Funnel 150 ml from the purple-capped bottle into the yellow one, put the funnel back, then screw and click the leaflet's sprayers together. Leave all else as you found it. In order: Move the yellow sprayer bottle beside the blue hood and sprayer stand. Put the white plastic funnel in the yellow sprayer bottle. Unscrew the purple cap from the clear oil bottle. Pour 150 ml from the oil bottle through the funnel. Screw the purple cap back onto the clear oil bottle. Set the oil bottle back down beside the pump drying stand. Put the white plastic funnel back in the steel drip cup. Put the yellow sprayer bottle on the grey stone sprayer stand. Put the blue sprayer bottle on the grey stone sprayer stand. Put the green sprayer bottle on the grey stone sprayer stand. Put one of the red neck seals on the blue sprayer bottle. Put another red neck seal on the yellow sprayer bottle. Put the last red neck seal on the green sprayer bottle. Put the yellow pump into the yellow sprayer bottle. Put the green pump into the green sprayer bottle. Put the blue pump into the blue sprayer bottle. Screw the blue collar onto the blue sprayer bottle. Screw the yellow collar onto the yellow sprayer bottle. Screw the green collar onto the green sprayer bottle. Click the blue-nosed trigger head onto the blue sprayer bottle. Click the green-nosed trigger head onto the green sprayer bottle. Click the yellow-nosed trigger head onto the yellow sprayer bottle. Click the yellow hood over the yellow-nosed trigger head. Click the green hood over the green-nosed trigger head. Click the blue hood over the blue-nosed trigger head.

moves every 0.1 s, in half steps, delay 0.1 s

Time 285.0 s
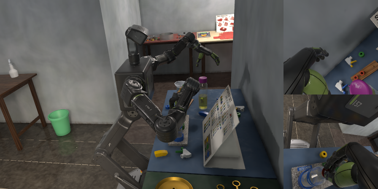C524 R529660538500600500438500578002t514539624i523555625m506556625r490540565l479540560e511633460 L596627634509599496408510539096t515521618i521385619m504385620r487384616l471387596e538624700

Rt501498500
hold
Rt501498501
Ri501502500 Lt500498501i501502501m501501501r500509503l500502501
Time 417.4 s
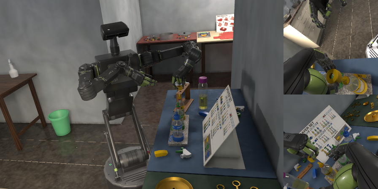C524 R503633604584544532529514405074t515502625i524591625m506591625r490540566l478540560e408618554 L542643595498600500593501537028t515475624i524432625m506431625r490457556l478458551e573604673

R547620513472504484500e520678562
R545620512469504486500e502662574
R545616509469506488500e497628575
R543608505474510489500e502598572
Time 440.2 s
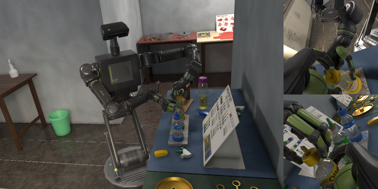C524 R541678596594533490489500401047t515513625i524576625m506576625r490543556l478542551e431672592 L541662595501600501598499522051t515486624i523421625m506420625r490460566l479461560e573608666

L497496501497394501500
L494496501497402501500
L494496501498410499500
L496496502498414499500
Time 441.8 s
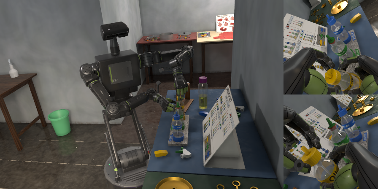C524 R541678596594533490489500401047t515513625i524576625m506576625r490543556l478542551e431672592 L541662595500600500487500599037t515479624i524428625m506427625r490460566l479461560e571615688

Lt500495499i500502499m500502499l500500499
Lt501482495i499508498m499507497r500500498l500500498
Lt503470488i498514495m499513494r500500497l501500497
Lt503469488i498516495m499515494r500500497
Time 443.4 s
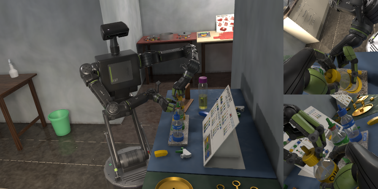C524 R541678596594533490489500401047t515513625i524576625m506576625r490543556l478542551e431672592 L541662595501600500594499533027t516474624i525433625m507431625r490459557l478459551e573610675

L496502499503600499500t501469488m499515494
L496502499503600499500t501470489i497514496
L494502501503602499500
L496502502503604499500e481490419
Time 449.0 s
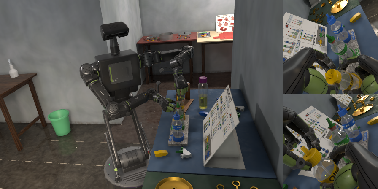C524 R541678596594533490489500401047t515513625i524576625m506576625r490543556l478542551e431672592 L541662595500600501487499599031t515477625i524431626m506431626r490459566l478461560e571614687

Rt503524496 Lt501488497i499507498m500507497r500500498l501499499
Lt502475492i498514496m500513495r500500497l501500497
Lt503466487i498518494m500517493l501500497
Lr500500497l501500497
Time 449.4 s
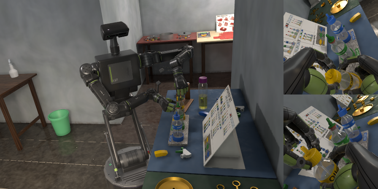C524 R541678596594533490489500401047t515513625i524576625m507576625r490543556l478542551e431672592 L541662595500600501487499599028t515475624i524432625m506432625r490459564l479461558e571614687

L497498501500504500500t503467487i497519494m499519493r500500497l501500497
L497498501500520500500
L499498502500542500500t503468488i497518494m499518493r500500497l500500498
Rt503525496 L499500502500562500500t503471490i498517495m500516494l500500498
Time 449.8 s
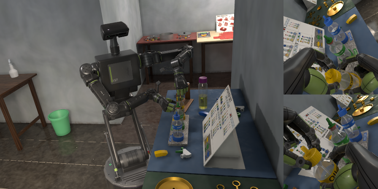C524 R541678596594533490489500401047t515513625i524575625m507576625r490543556l478542551e431672592 L541662595500600501497499600027t516474624i523433625m505432625r490460561l479461555e571615688

L499500502500576500500t502474491i498515496m501514495r500499497
L499500502500584500500t501477492i498514496m501513495r500499497l500499498
L499502502502590501500t500479494i498513497m501511496
L497502501502592501500t499481494i499512497m500510496r500499498
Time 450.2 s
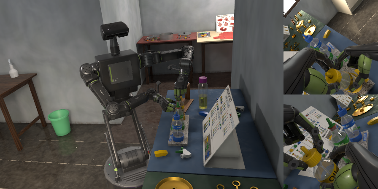C524 R541678596594533490489500401047t515513625i524575625m507576625r490543556l478542551e431672592 L541662595500600501552499586027t516475624i524433626m506433625r490459558l479460552e571615688

L497502501500596500500t500479494m500511496l500499499
L497504501501600498500t500479494r500499499e507478422
L497502501503602499500t500476492i498513496m500512495r499498499l500499500
L499502502503602499500t501474492i498514496m500513495l500499500
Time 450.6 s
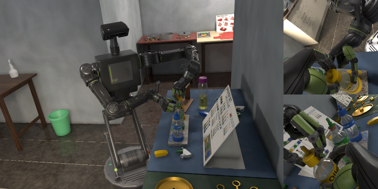C524 R541678596594533489489500401047t515513625i524575625m506576625r490543556l478542551e431672592 L541662595500600501595500530027t516475624i524433626m506433625r490458556l478459551e573611674

L498502503502602501500t501473491
L496502502503600499500t501471490i497515495m500514494
L496502502501602498500e484492414
L496502502501602498500t501472491m500514495
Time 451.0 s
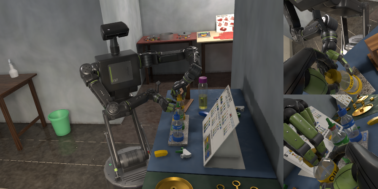C524 R541678596594534489489500401047t516513625i524576625m506576625r490543556l478542551e431672592 L541662595499600500590501457027t516475624i524434625m506433625r489457556l478458551e572609655

L496502502501602498500e478490429
L496502502503592499500e479486442
L497500501502572497500t501473491i498513496m499513495e481474458
L499502502502548497500e485472473
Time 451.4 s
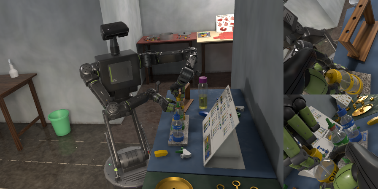C524 R541678596594534490489500401047t516513625i524576625m506576625r490543556l478542551e431672592 L541662595499600501542501409027t516475624i524434625m507433625r489457556l478458551e568607640

L498502503501524498500t501474491m499512495
Rt501525495
hold
hold
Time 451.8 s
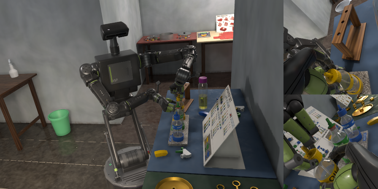C524 R541678596594533490489500401047t515513625i524576625m506576625r490543556l478542551e431672592 L541663595499600501527501404027t516475624i524433625m506433625r489457556l478458551e566603637

L497498501500500500500t501472491i498514496m500513495
hold
hold
hold
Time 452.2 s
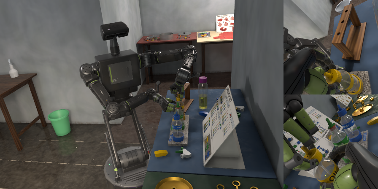C524 R541678596594533490489500401047t515513625i524576625m506576625r490543556l478542551e431672592 L541662595498600501527501404027t516475624i524433626m506433625r489457556l478458551e566603637

L497498501500500500500
hold
hold
hold
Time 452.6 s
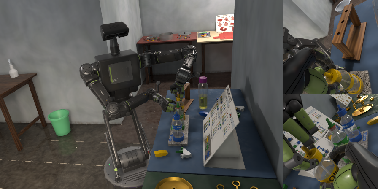C524 R541678596594533490489500401047t515513625i524576625m506576625r490543556l478542551e431672592 L541662595498600501527501404027t516475624i524433626m506433625r489457556l478458551e566603637

Lt500479494i498511497m500510496
Lt500493499i499504499m500504499
Lt500501500i500499500m500499500
Lt500503500i500497500m500497500
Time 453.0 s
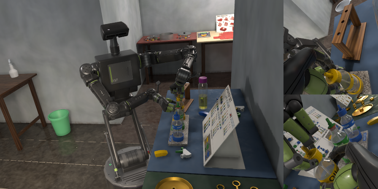C524 R541678596594533490489500401047t515513625i524576625m506576625r490543556l478542551e431672592 L541662595498600501527501404029t516476624i524433626m506432625r489457556l478458551e567603637

Lt500504500i500495500m500495500
Lt499511500i500487500m500488500r500502503l501502504
Lt499508500i499488499m500490500r501504505l500501503
Li499494500m501494500r500501505l501502506
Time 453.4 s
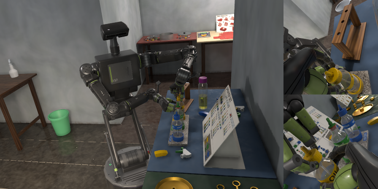C524 R541678596594533490489500401047t515513625i524576625m506576625r490543556l478542551e431672592 L541663595498600501527501404046t516484624i524423626m506423626r490458558l478459553e566603637

Lm501499500r500500503l500501503
Rt502524496 Li500502500r500500502l500500503
L498496503501496498500r500500502l500500502
L498498503501476496500r500500502
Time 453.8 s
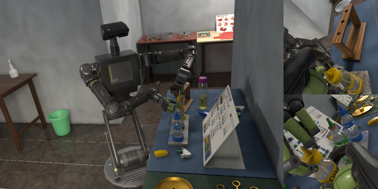C524 R541678596594533490489500401047t515513625i524576625m506576625r490543556l478542551e431672592 L541662595498600501527501404051t515486624i523420625m507420626r490459562l478460557e566603637

L499498502501450496500r500500502
L499498502498420499500r500500502l501500501e516506540
L501498503498400499500t500499500r500500502
L501496503498388499500l501500501
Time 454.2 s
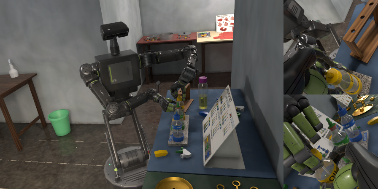C524 R541678596594533490489500401047t515513625i524576625m506576625r490543556l478542551e431672592 L541663595500600501567501425051t515486624i524421625m507420626r490459565l479461559e568604642

L498496503498384499500e522510592
L498498503497386501500
L497496501496386499500
L497496501497386498500
